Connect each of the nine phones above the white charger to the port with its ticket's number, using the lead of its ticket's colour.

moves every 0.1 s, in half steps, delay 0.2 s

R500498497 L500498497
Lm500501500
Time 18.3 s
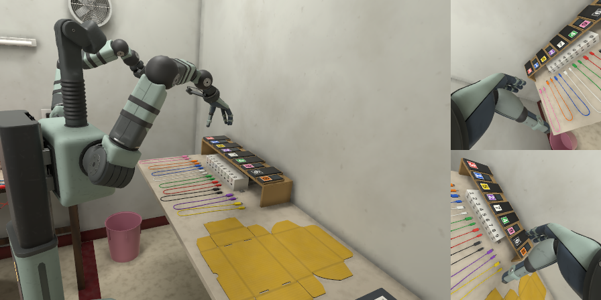C520 R501577537500600500575500566080t513490603i518589604m503590605r489590602e460524452 L421568598500600500426500433081t513510603i518411604m503411605r489410602e343536563

Li498500500m500516499r500509501
R499500496 Li497500500m500537488r500536496
Li496500500m501547468r502554473
Li497500500m502536463r502545457
Lm501517472r502522462
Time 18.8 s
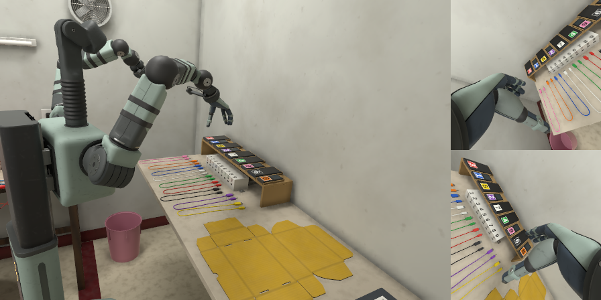C520 R501577537500600500575500566080t513490603i518589604m503590605r489590602e460524453 L421568598500600499425500433073t513510603i516411604m503437600r489433602e343536563

Li499500500m501504488r501504480
Lm500501494r500501493
Lm500500496r500500496
Rm500499500 Lr500499496
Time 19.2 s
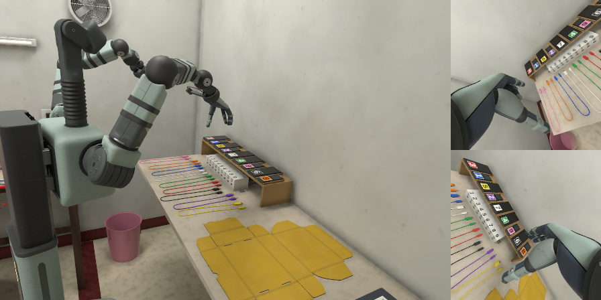C520 R501577537500600500575500566080t513490603i518589604m503590605r489590602e460524452 L421568598500600499425500433061t513511603i513411604m505463566r492467560e343536563

Ri498500500m500484499r500491501
Ri496500500m500463488r500464495 Lr500499499
Ri496500500m501453468r502446473
Ri497500500m502464463r502456456
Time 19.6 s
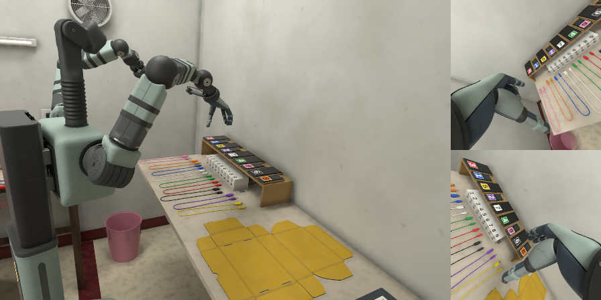C520 R501577537500600500575500566080t513490603i517589604m503580605r489585603e460524452 L421568598500600499425500433061t513511603i513411604m505463563r492466555e343536563

Rm502483472r502479460
hold
Rm500498494
Rm500500496r500500497
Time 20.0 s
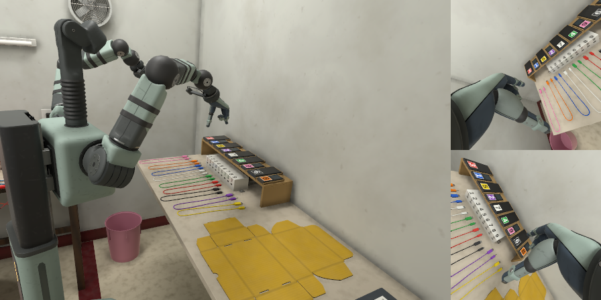C520 R501577537500600500575500566060t513490603i513589604m505537567r491533560e460524452 L421568598500600499425500433061t513511603i513411604m505463562r491466556e343536563

R500494497 L499494496
R500480497e503484503 L499480496e501482502
R499464496e503466503 L499464496e501464502
R499454496e500458503 L499452496e504454499
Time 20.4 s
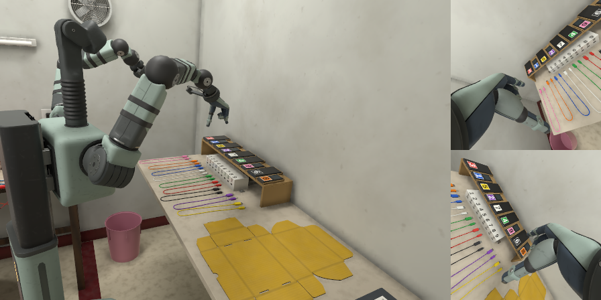C520 R501576537500600500575500566060t513489603i513589604m505537563r491533556e460524452 L421567598500600499426500433061t513511603i513411604m505463562r491466556e343536563

R499450496e498460504 L499448496e506456498
R500452497e498460504 L500452497e506458500
R499456498e500460503 L500456497e504458499
R499460498e501462504 L500460497e503458500
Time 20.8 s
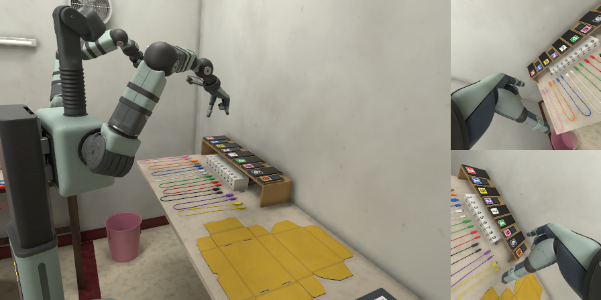C520 R501567536500600500575500566060t513489603i513589604m505537562r491533555e460515452 L421558598500600499425500433061t513511603i513411604m505463562r491466556e344527563

R500466497e504462502 L500466497e501462504
R499480496e507470502 L500478497e498474507
hold
hold
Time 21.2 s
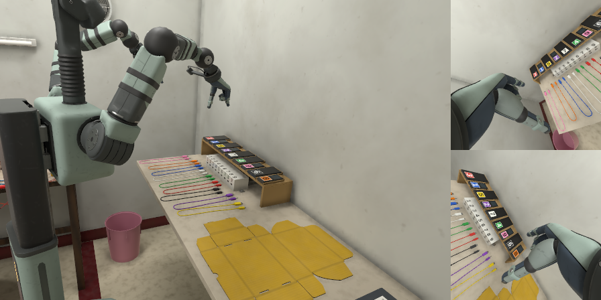C520 R500559537500600500575500566060t513489603i513589604m505537562r491533555e460506453 L421550598500600499426500433061t513511603i513411604m505463562r491466556e344518563

R500498497
hold
hold
E508500
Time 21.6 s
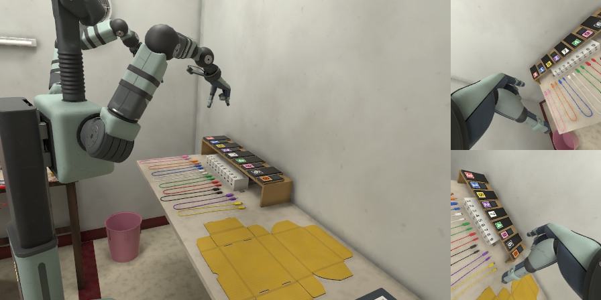C520 R501558537500600500575500566060t513489603i513589604m505537562r491533555e460505452 L422549598500600499425500433061t513511603i513411604m505463562r491466556e343516563

E530501
E563502
E595503
E618503
L498498496 E626504
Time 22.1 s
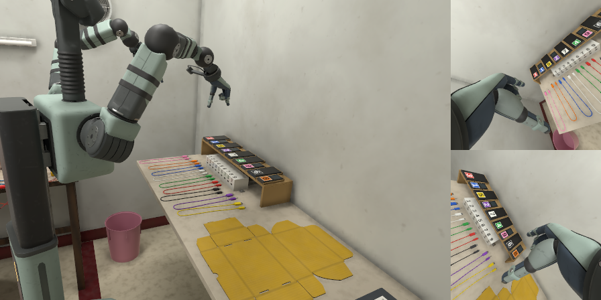C520 R500558537500600500575500566060t513489603i513589604m505537562r491533555e460505452 L421549598500600499425500433061t513511603i513411604m505463562r491466556e343516563

E617504
E593503
E559502
hold
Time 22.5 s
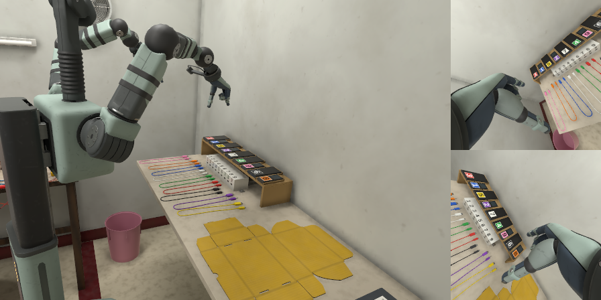C520 R500558537500600500575500566060t513489603i513589604m505537562r491533555e460505452 L421549598500600499425500433061t513511603i513411604m505463562r491466556e343516563

hold
hold
hold
hold
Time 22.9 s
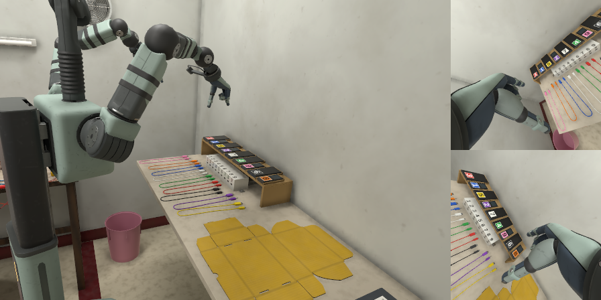C520 R500558537500600500575500566060t513489603i513589604m505537562r491533555e460505452 L421549598500600499425500433061t513511603i513411604m505463562r491466556e343516563

hold
E499500
E489499
E469499
E442499
E414498
E388498
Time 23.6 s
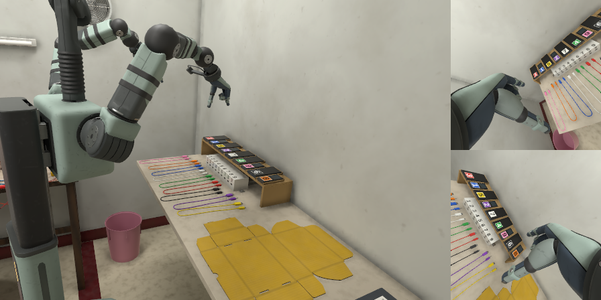C520 R500558537500600500575500566060t513489603i513589604m505537562r491533555e460505452 L421549598500600499425500433061t513511603i513411604m505463562r491466556e343516563

E365498
E348497
E337497
E332497
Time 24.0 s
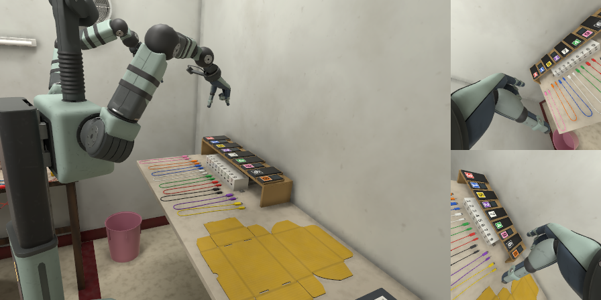C520 R500558537500600500575500566060t513489603i513589604m505537562r491533555e460505452 L421549598500600499425500433061t513511603i513411604m505463562r491466556e343516563

E334497
E342497
E357497
E377498
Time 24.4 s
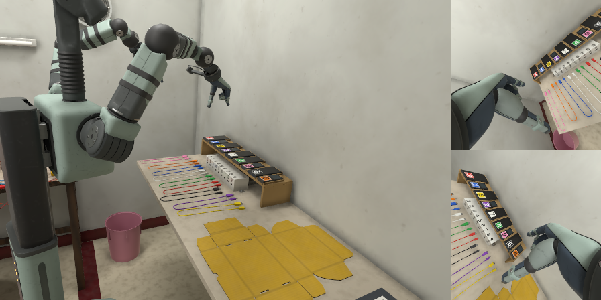C520 R500558537500600500575500566060t513489603i513589604m505537562r491533555e460505452 L421549598500600499425500433061t513511603i513411604m505463562r491466556e343516563

E402498
E431499
hold
hold
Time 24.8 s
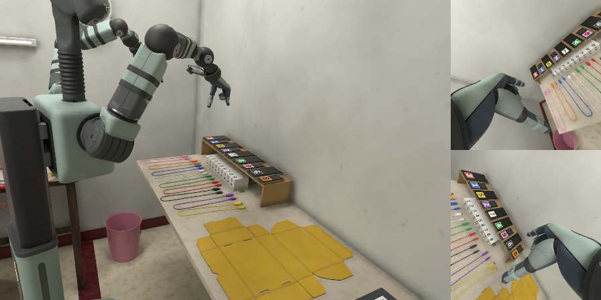C520 R500558537500600500575500566060t513489603i513589604m505537562r491533555e460505452 L421549598500600499425500433061t513511603i513411604m505463562r491466556e343516563

hold
hold
hold
hold
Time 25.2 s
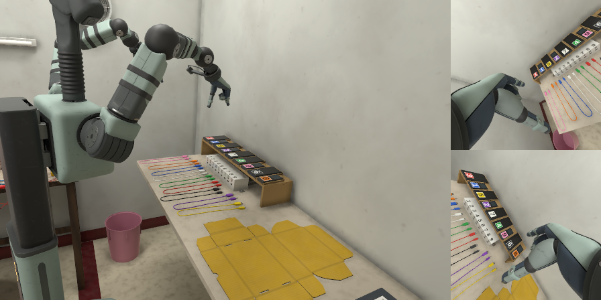C520 R500558537500600500575500566060t513489603i513589604m505537562r491533555e460505452 L421549598500600499425500433061t513511603i513411604m505463562r491466556e343516563

hold
E502500
E520501
E550502
E583504
E607505
E615506
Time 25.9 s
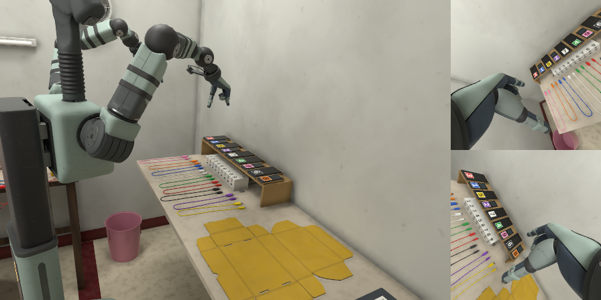C520 R500558537500600500575500566060t513489603i513589604m505537562r491533555e460505452 L421549598500600499425500433061t513511603i513411604m505463562r491466556e343516563

E605505
E577504
hold
hold
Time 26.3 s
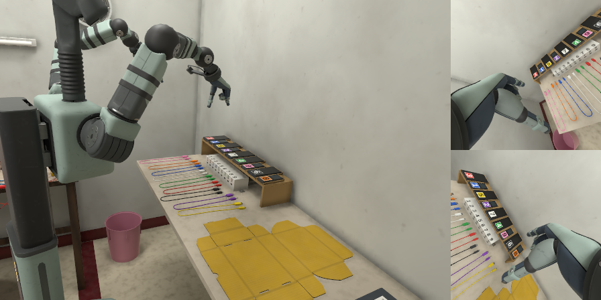C520 R500558537500600500575500566060t513489603i513589604m505537562r491533555e460505452 L421549598500600499425500433061t513511603i513411604m505463562r491466556e343516563

hold
hold
hold
hold
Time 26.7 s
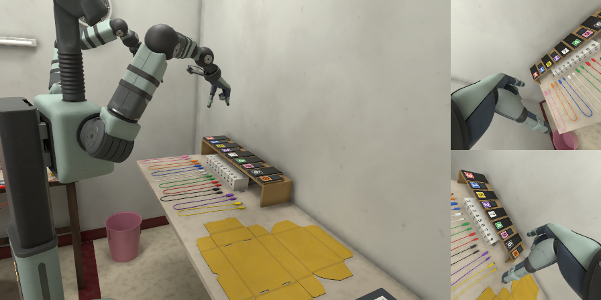C520 R500558537500600500575500566060t513489603i513589604m505537562r491533555e460505452 L421549598500600499425500433061t513511603i513411604m505463562r491466556e343516563

hold
L510512494499492497500t500497501i500503501
L520528492496484496500t500494501i500506501
L531544491493476492500t500491500i500509499
L538554490494470490500t500490495i500510494
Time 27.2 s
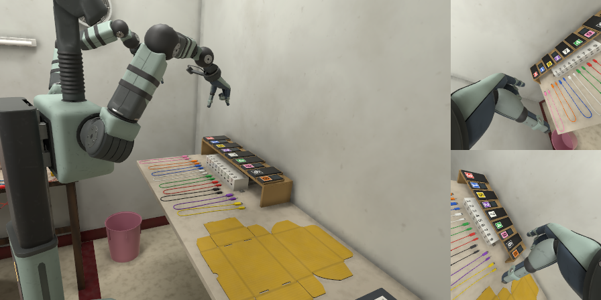C520 R500558537500600500575500566060t513489603i513589604m505537562r491533555e460505452 L423551597501600499428500430059t513509604i513413604m505463562r491466556e343517564

L541560489492466489500t500489489i500510489
L542560488492466489500t500489487i500510488
L540558487493466487500t500490490i500509492
L540558487496466487500t500491495i500509496
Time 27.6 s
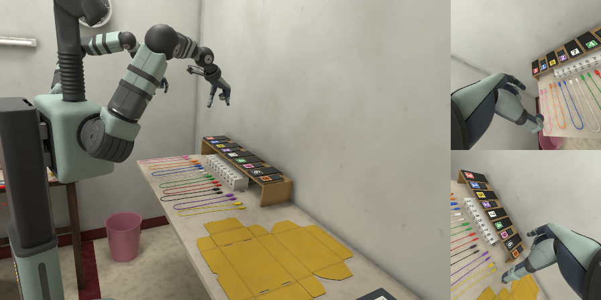C520 R500558537500600500575500566060t513489603i513589604m505537562r491533555e460505452 L432563596509599494446500416037t513495598i513427597m505463562r491466556e348518567

L540560487496466487500t501490498i501510499e552496499
L540560487496466487500t501495500i501505500
L542560488496466487500i501504500
L542560488498466486500i500502500
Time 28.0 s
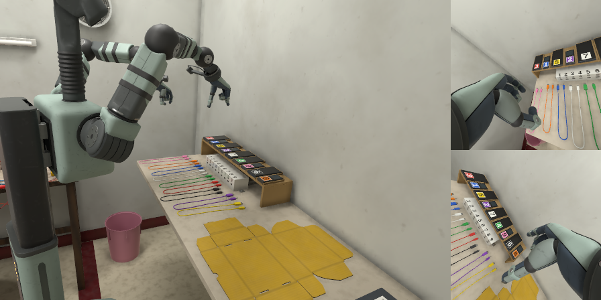C520 R500558537500600500575500566060t513489603i513589604m505537562r491533555e460505452 L441576594520598494470500405020t513484590i514439591m505463562r491466556e358519568

L540560487498464486500
L540560487498464486500t500497499
L540558487500466487500t500498499i501502499e586514480
L540558487503466486500t500493498i501507498m500500498r500500498e588516472
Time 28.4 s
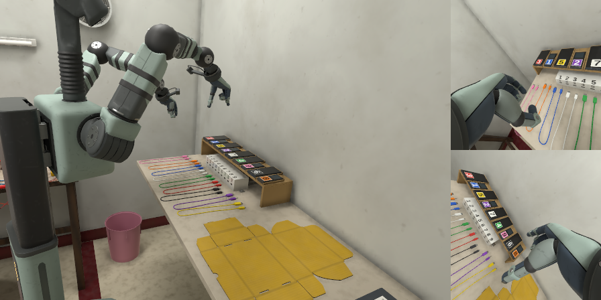C520 R501558537500600500575500566060t513489603i513589604m505537562r491533555e460505452 L451590592531595499496500400018t514483591i514441591m505463562r491466556e373520567

L540560487503466486500t500498500i500500501m501500500r501500500e591524470
L540560487503466486500i499498501r500500501e592530463
L540558487503466486500m500500501r500500501e589538460
L538556488504468488500e584544457
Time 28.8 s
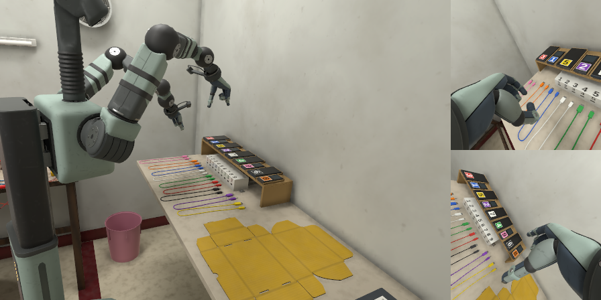C520 R501558536500600500575500566060t513489603i513589604m505537562r491533555e460505452 L460603590540591509522500402012t514478590i515444591m505463562r492466555e392524562

L532548489504472491500e572542458
L524536492504478491500e555538465
L512520495503488495500
L502506496501496498500
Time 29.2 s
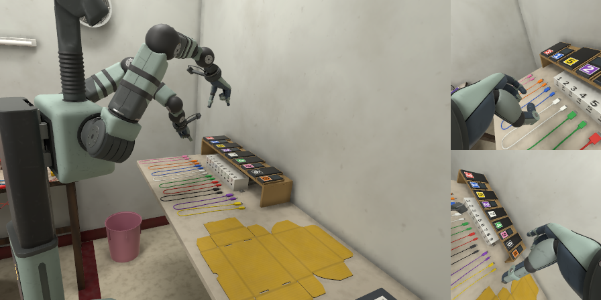C520 R501558536500600500575500566060t513489603i513589604m505537562r491533555e460504452 L468614588543588520541500409014t514479590i514442592m505463562r492466556e410532553

hold
hold
hold
hold
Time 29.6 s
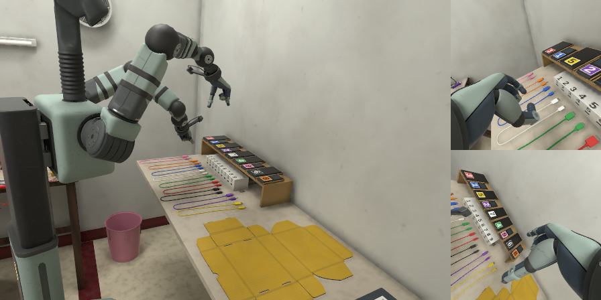C520 R501558536500600500575500566060t513489603i513589604m505537562r491533555e460505452 L470617587544587524546500411014t514479590i514442592m505463562r492466556e413535550

L498496499
L496496498
hold
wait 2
B502496500
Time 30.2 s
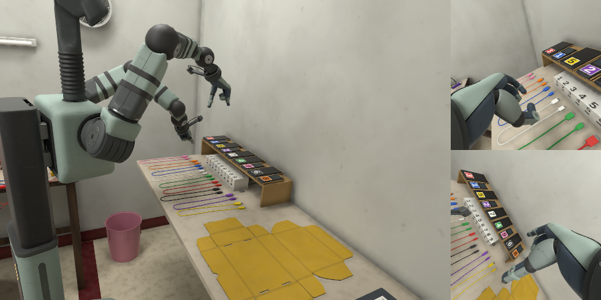C520 R501558536500600500575500566060t513489603i513589604m505537562r491533555e460505452 L470616587544587523546500411014t514479590i514442592m505463562r492466556e413535550

B507485500
B513471500
B519459501
B521454501
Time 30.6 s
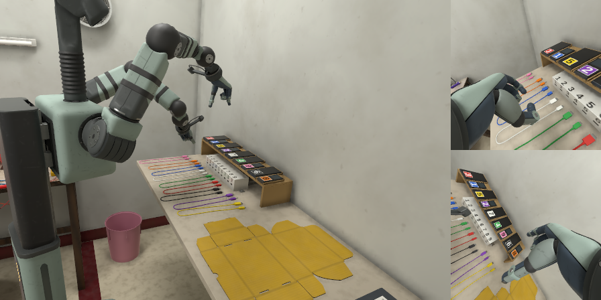C520 R503557536501600500575499567060t513489603i513589604m505537562r491533555e463505451 L473616586545586523546500411014t514479590i514442592m505463562r492466556e416535549

B520457500
B516466500
B509481500
hold
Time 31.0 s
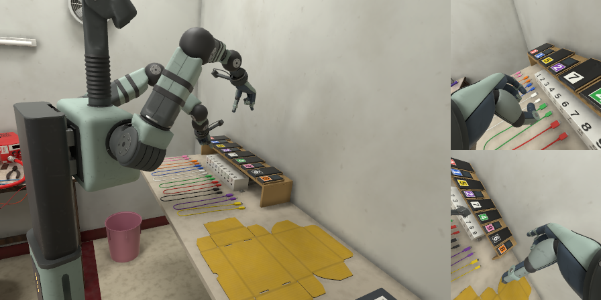C520 R524559526499600501575500566060t513489603i513589604m505537562r491533555e482505443 L493617577543587524546501411014t514479590i514442592m505463562r492466556e435535541

hold
hold
hold
R515504492
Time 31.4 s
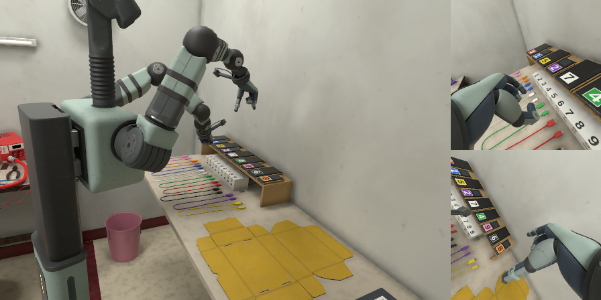C520 R525557526501600500574499567060t513489603i513589604m505537562r491533555e486504441 L495616576544586523547500412014t514479590i514442592m505463562r492466556e439534540

hold
hold
hold
L493496501
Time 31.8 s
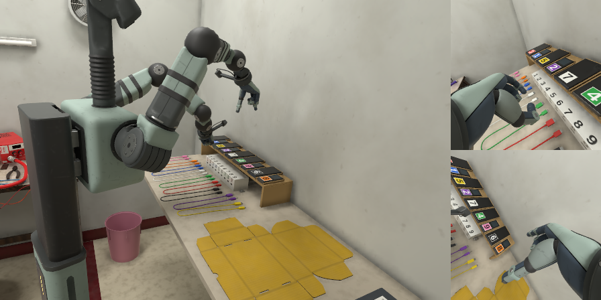C520 R528558525500600500575500566060t513489603i513589604m505537562r491533555e486505441 L497617576544587523546501411014t514479590i514442592m505463562r492466556e439535539

hold
L498506499
L501520498
L500538500
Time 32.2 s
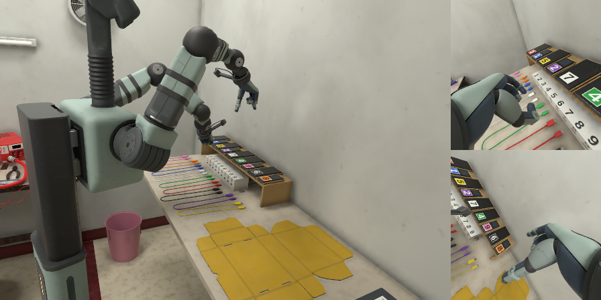C520 R526558525500600500575500567060t513489603i513589604m505537562r491533555e486505441 L496616576544587523546500411014t514479590i514442592m505463562r492466556e439535539

L497554501
L495568502
L497582501
L497588501
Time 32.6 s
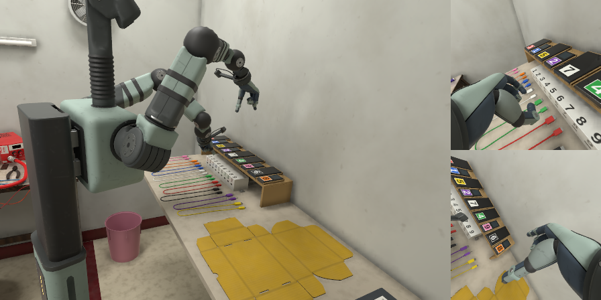C520 R527558525500600500575500567060t513489603i513589604m505537562r491533555e486505441 L496626576544587524546501411014t514479590i514442592m505463562r492466556e442540540

L498584499
L498574499
L498562499
L496550498499500497500
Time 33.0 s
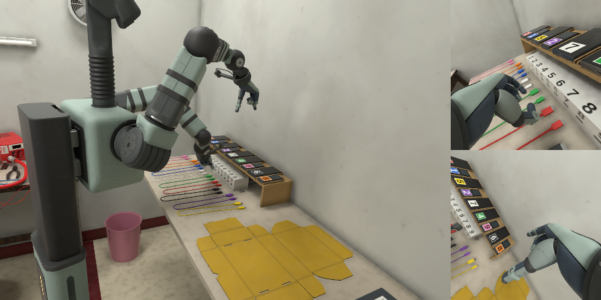C520 R527558525500600500575500567060t513489603i513589604m505537562r491533555e486505441 L496645577544587524546501411014t514479590i514442592m505463562r492466556e447553540

L496536498
L498522499
L498508499
hold
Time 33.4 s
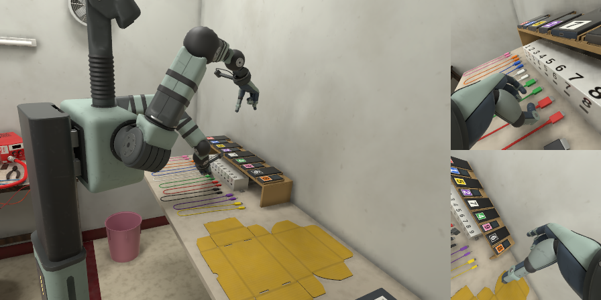C520 R527558525500600500575500567060t513489603i513589604m505537562r491533555e486505441 L496655577545586523546500411014t514479590i514442592m505463562r492466556e449563540

hold
hold
L500500500t500502500i500499500
L502504501
L504506502i500499500
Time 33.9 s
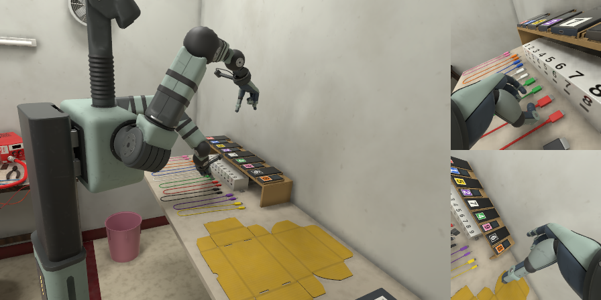C520 R527558525500600500575500567060t513489603i513589604m505537562r491533555e486505441 L496656577545586523546500411014t514479590i514442592m505463562r492466556e449564539

L505506503
L506506501
L506506501
L504506502
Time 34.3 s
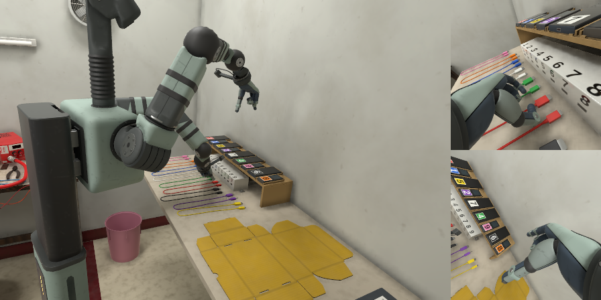C520 R527558525500600500575500567060t513489603i513589604m505537562r491533555e486505441 L497658577545586523546500411016t514481590i514441592m505463562r492466556e449566539

L504508502
L504508502
L504508502
L504508502
